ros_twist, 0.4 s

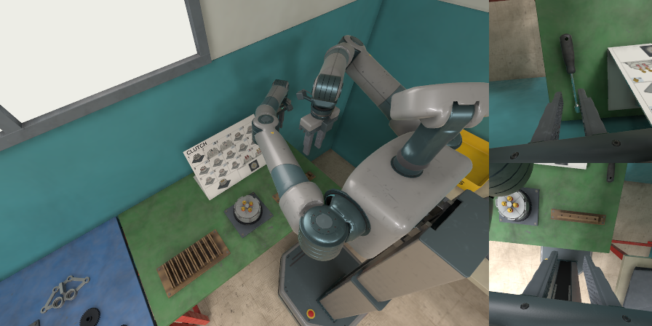R 334 -14 406, 0 0 -100, -4 -100 0, 46. L 692 -163 154, 0 0 -100, -5 100 0, 28. Base. Camera -1 473 1065, 53 -30 -80, -57 -82 -8

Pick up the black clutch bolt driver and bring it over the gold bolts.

right_twist: {linear: {x: 0.001, y: 0.000, z: -0.104}, angular: {x: 0.00, y: 0.00, z: 0.00}}
right_gripper: {position: 0.046}
left_twist: {linear: {x: 0.000, y: 0.000, z: -0.103}, angular: {x: 0.00, y: 0.00, z: 0.00}}
left_gripper: {position: 0.028}
cmd_vel: {linear: {x: 0.000, y: 0.000}, angular: {z: 0.000}}
